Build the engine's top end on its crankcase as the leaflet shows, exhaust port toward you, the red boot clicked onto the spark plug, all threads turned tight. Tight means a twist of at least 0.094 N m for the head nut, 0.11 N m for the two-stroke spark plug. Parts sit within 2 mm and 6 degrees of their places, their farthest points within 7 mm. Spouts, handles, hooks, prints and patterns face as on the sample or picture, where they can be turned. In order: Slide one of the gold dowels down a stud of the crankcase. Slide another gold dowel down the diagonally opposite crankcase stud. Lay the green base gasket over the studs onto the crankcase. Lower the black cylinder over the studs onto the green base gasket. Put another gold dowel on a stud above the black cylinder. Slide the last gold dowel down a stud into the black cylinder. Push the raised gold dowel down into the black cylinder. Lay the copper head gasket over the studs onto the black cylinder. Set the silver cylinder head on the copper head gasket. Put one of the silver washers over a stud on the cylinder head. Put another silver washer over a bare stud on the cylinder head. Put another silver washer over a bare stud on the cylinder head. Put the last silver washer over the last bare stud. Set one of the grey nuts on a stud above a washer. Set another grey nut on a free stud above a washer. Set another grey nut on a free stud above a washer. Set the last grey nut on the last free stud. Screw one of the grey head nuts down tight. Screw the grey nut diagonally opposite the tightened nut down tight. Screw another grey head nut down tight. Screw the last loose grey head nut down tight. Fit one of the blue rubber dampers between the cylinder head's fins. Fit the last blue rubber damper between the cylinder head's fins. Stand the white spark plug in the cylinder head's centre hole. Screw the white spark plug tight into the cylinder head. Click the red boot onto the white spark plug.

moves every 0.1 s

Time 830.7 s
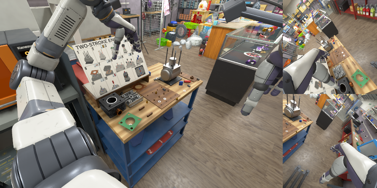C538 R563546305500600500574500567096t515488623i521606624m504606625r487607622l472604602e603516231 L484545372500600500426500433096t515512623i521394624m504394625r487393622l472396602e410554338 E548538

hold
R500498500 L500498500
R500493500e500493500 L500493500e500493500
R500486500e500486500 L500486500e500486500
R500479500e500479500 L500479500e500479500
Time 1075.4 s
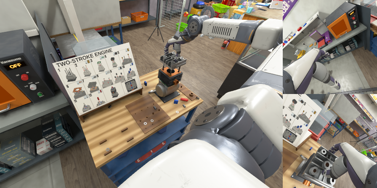C547 R542597416500600500446500584065t515507625i524588625m507588625r490543556l478542551e598535327 L355542209500600500570500429096t515512623i521394624m504394625r487393622l472396602e392551136 E456547

Rt505547488m498476495
hold
hold
hold
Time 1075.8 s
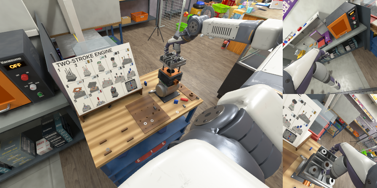C547 R542597416500600500446500584065t517507625i523588625m505587625r490543556l478542551e598536327 L355542209500600500570500429096t515512623i521394624m504394625r487393622l472396602e392551136 E456547

hold
R500496498t502547487i500475497
hold
hold
hold
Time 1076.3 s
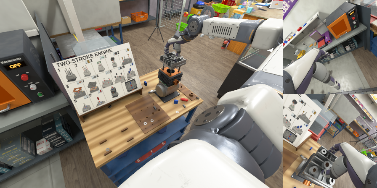C547 R542597415500600500446500584065t517507625i524588625m505587625r490543556l478542551e599535327 L355542209500600500570500429096t515512623i521394624m504394625r487393622l472396602e392551136 E456547

hold
R500500499t501547487m500477495
R500503500499499500500
R500505500499498500500
R500504500499498500500
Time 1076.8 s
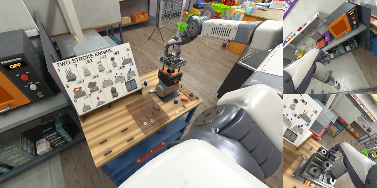C547 R542599415500600499444501583065t515507624i524588625m506588625r490543556l478542551e598536327 L355542209500600500570500429096t515512623i521394624m504394625r487393622l472396602e392551136 E456547

R501504499
R500504499499499500500
R500504499
R500505499
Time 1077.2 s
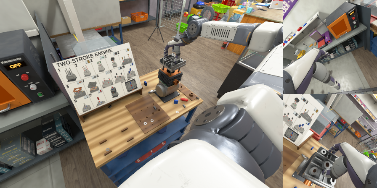C547 R542601416500600498443501582065t515507624i524588625m506588625r490543556l478542551e598537328 L355542209500600500570500429096t515512623i521394624m504394625r487393622l472396602e392551136 E456547

R500506499
R501507500
R501506500
R501499501
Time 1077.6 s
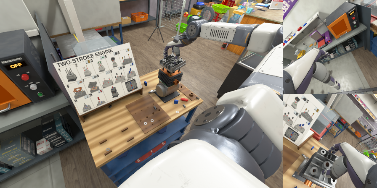C546 R542601416500600498443502582065t515507624i524588625m506588625r490543556l478542551e598538329 L355543209500600500570500429096t515512623i521394624m504394625r487393622l472396602e392551137 E456547

R502498500
hold
hold
hold
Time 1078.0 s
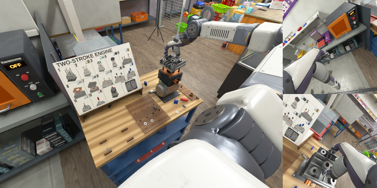C547 R542601415500600498443502582065t515507624i524588625m506588625r490543556l478542551e598538328 L355542209500600500570500429096t515512623i521394624m504394625r487393622l472396602e392551136 E456547

hold
R502499500
R502497500
R502496500
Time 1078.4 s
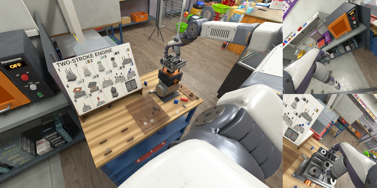C547 R542601415500600498443502582065t515507624i524588625m506588625r490543556l478542551e598538328 L355542209500600500570500429096t515512623i521394624m504394625r487393622l472396602e392551136 E456547

R501495500
hold
Rt504547488m500476495
hold
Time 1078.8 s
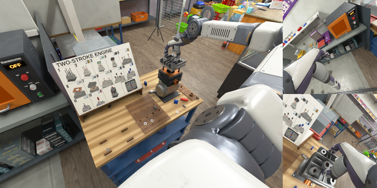C547 R542600415500600498443501582065t515507624i524588625m506588625r490543556l478542551e598537328 L355542209500600500570500429096t515512623i521394624m504394625r487393622l472396602e392551136 E456547

hold
hold
R500497499500501500500
R500496499500502501500
R500498499500503502500
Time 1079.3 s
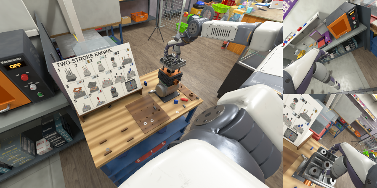C547 R542600415499600498445501583065t515507624i525587625m506588625r490543556l478542551e598537327 L355542209500600500570500429096t515512623i521394624m504394625r487393622l472396602e392551136 E456547

R500500500
R500503500
R500504500
R500505499
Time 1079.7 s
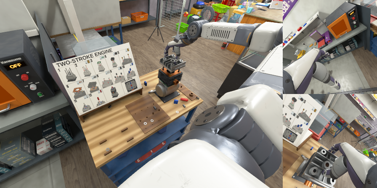C547 R542602416498600499446500584065t515507624i525587625m506588625r490543556l478542551e598537327 L355542209500600500570500429096t515512623i521394624m504394625r487393622l472396602e392551136 E456547

R500504499
hold
hold
hold
R500502499t505547488
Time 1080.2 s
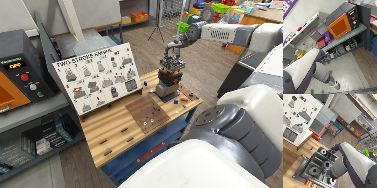C547 R542603415498600498446500584065t515507624i525587625m506588625r490543556l478542551e598537327 L355542209500600500570500429096t515512623i521394624m504394625r487393622l472396602e392551136 E456547

R500507500
R500514500
R500516500
R500515500
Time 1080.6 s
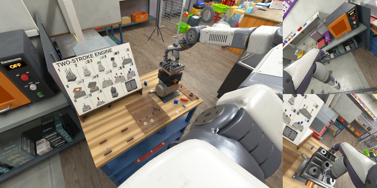C547 R542608416498600498446500584065t516507624i525587625m507587625r490543556l478542551e598539328 L355542209500600500570500429096t515512623i521394624m504394625r487393622l472396602e392551136 E456547

R500511500
R500508500
R500508499
R500510500
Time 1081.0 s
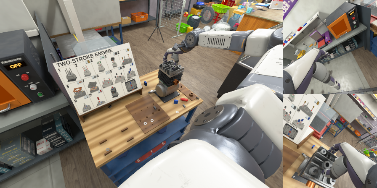C546 R542612416498600499446500584065t516507624i525587625m507587625r490543556l478542551e597540330 L355542209500600500570500429096t515512623i521394624m504394625r487393622l472396602e392551137 E456547

R500510500
R500510500
R500512500
hold
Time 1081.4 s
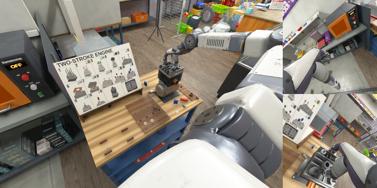C546 R542613417498600499446499584065t516507624i525587625m507587625r490543556l478542551e597541331 L355543209500600500570500429096t515512623i521394624m504394625r487393622l472396602e392551137 E456547

hold
R501514500
R501515500
Rt503548487i497476497
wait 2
R501515500
hold
R501501503499500500500
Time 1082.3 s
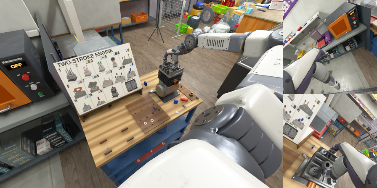C546 R542613417497600500446499584065t515507624i524587625m506587625r490543556l478542551e597541331 L355543209500600500570500429096t515512623i521394624m504394625r487393622l472396602e392551137 E456547

hold
hold
hold
hold
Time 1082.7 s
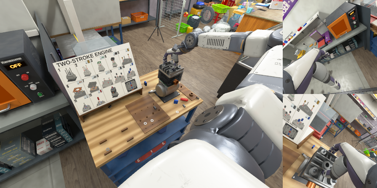C546 R542612416497600499446499584065t515506624i524587625m506587625r490543556l478542551e597541330 L355542209500600500570500429096t515512623i521394624m504394625r487393622l472396602e392551137 E456547

R500499501
hold
hold
hold
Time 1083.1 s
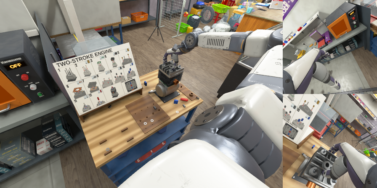C546 R542612416497600499446500584065t515506624i524587625m506587625r490543556l478542551e597540330 L355542209500600500570500429096t515512623i521394624m504394625r487393622l472396602e392551136 E456547

R500501501t502540492i499481498m500482496
Rt501516499i499493500m500493499
Rt500499500i500501500m500501500
Rt500497500i500503500m500503500
Rt500496499i500505500m500505500
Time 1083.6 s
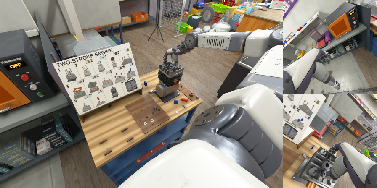C546 R542612416497600499446500584072t515502624i524589625m506589625r490543556l478542551e597541330 L355542209500600500570500429096t515512623i521394624m504394625r487393622l472396602e392551136 E456547

Rt500488499i500512500m500513500r500499502l500499501
Rt500490499i500507500m500508500r500498506l501498505
Rt500496500i500502500m500502500r500499504l500499504
Rt500503501r500497504l501498504
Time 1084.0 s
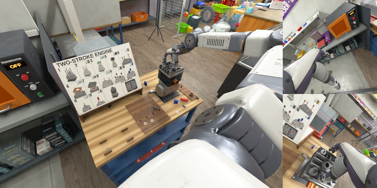C546 R542612416497600499446500584088t515494623i524596625m506597625r490541561l478540555e597541330 L355542209500600500570500429096t515512623i521394624m504394625r487393622l472396602e392551136 E456547

Rt500505501r500498504l501498503
Ri500499500m500499500l501499503
R500503499
R501506499t499502500r500501502l500500501
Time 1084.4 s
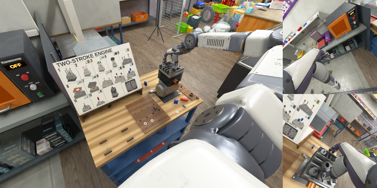C546 R542613416497600499446500584083t515498624i524595625m506596626r490539564l479539558e597541330 L355542209500600500570500429096t515512623i521394624m504394625r487393622l472396602e392551136 E456547

R500498498l500500501
R500487499
R499477500l500501501
R499476499
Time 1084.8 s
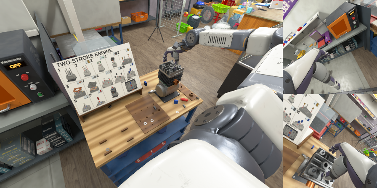C547 R542608416497600499446500584081t515499624i524595625m506596626r490540566l478539559e598539329 L355542209500600500570500429096t515512623i521394624m504394625r487393622l472396602e392551136 E456547

R499480499
R500487500
Rt500499500
hold
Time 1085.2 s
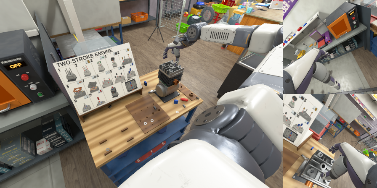C546 R542603416497600499446500584082t515498624i524595625m506596626r490540566l478539560e598538328 L355542209500600500570500429096t515512623i521394624m504394625r487393622l472396602e392551136 E456547

R500500500
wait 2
R500498500
R500496500
R500495500
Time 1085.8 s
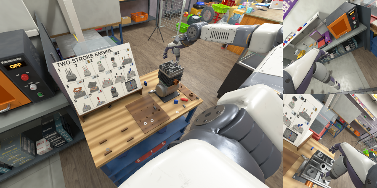C546 R542603415497600499446500584082t515498624i524595625m506596626r490540566l478539560e598537328 L355542209500600500570500429096t515512623i521394624m504394625r487393622l472396602e392551136 E456547

R500495500
hold
hold
hold
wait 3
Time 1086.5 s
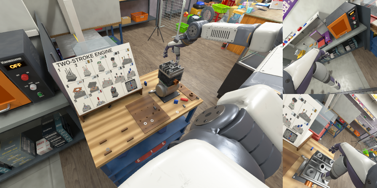C547 R542601415497600499446500584082t515498624i524595625m506596626r490540566l478539560e598537327 L355542209500600500570500429096t515512623i521394624m504394625r487393622l472396602e392551136 E456547

R500501501
hold
hold
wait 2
Rt501499500i499502500m499494499
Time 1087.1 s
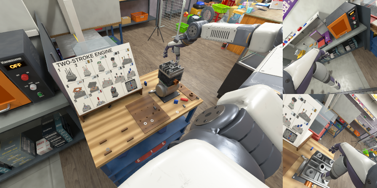C547 R542602416497600499446500584082t515498624i524595625m506596626r490540566l478539560e598537328 L355542209500600500570500429096t515512623i521394624m504394625r487393622l472396602e392551136 E456547

Rt500496500i496505500m498473491
Rt500493500i493508499m499458474
Rt500492499i493508498m500460458
Rm501476461
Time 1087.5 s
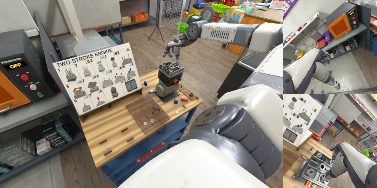C547 R542602416497600499446500584072t515491624i518604624m505552598r490540566l478539560e598537328 L355542209500600500570500429096t515512623i521394624m504394625r487393622l472396602e392551136 E456547

Rm501492481
Rm501498493
Rt500499500m500499496
hold
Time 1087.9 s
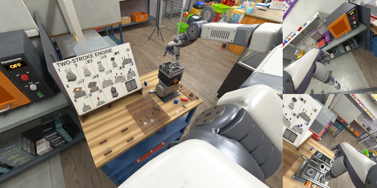C546 R542602416497600499446500584072t515488623i516606623m506544577r490540566l478539560e598537328 L355542209500600500570500429096t515512623i521394624m504394625r487393622l472396602e392551136 E456547

hold
Rm500500499
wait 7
R501500499t500502501i499498501
R502500495500503499500t500513501i499482499
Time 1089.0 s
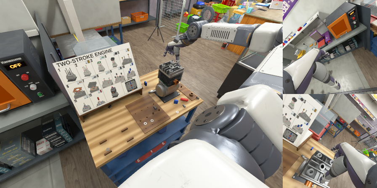C547 R542602416497600499446500584069t515489624i515604624m506543574r490540566l478539560e598537328 L355542209500600500570500429096t515512623i521394624m504394625r487393622l472396602e392551136 E456547

R505500488501506499500t500512501i500482498
R510501476502512500500t500512500i500487495
R515501465503517500500t500509495i501488484
R517501456503521500500t500511488i501489486e499446469
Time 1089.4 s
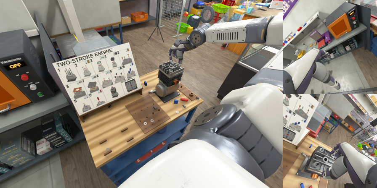C547 R546602406498600502461497592040t515507622i515579613m506543574r490540566l478539560e600526321 L355542209500600500570500429096t515512623i521394624m504394625r487393622l472396602e392551136 E456547

R518502452503522501500t501511483i502490490e501456467
R518506451502524502500t501510487i501491498e509477466
R519512452502526502500t501512493i500495500
R517523457501527501500t501507499i500499500
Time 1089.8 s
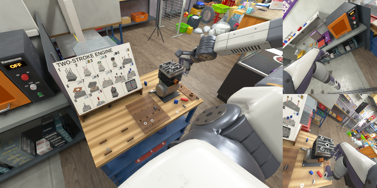C546 R553605388498600506492494599021t516521607i517570608m506543574r490540566l478539560e603515309 L355542209500600500570500429096t515512623i521394624m504394625r487393622l472396602e392551136 E456547

R513536464501526501500t500505498i501493497m500500499r500500499l501500499
R507548473500525500500t500499500i500498500m500501500r500500501l501500500
R502555481499524500500t500500499
R500559485498523500500t500502500i500498500m500500501r500500501
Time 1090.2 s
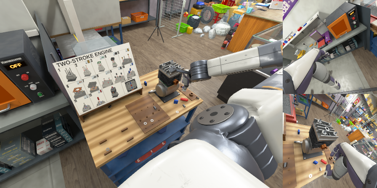C546 R556623377499600506524494597018t517523606i517568608m506544574r490540566l479539560e606526311 L355542209500600500570500429096t515512623i521394624m504394625r487393622l472396602e392551136 E456547

R500560485498523500500t501511497i502490496m500500498r500500497l500500498
R500561485498523500500t500503500i500497499m500499500r500500499l500500499
R500560485498523500500t500499501i499504501m500500501l500500501
R499558486498521499500r500500502
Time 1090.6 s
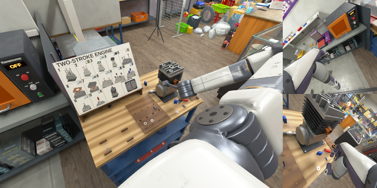C546 R556646371500600504552497585013t517527606i517566607m506543574r490540565l479539559e601541325 L355542209500600500570500429096t515512623i521394624m504394625r487393622l472396602e392551136 E456547

R499552487498519499500r500500501l500500501
R500545490498515499500
R501537494499510500500
R502529498499505500500
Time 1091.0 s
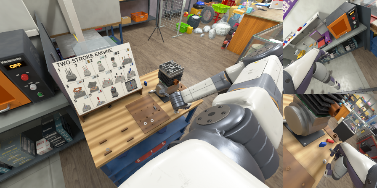C547 R556663368501600502566498575016t517525607i517568607m506544575r490540566l479539560e595555333 L355542209500600500570500429096t515512623i521394624m504394625r487393622l472396602e392551136 E456547

R501519500500502500500
R500511501
hold
R500501500
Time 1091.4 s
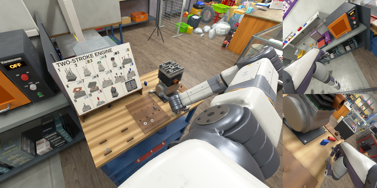C547 R556667368502600502567498574016t517525607i517568607m506544575r490540566l479539560e593559335 L355542209500600500570500429096t515512623i521394624m504394625r487393622l472396602e392551136 E456547

hold
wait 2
R501503501
R502507502
R503511502
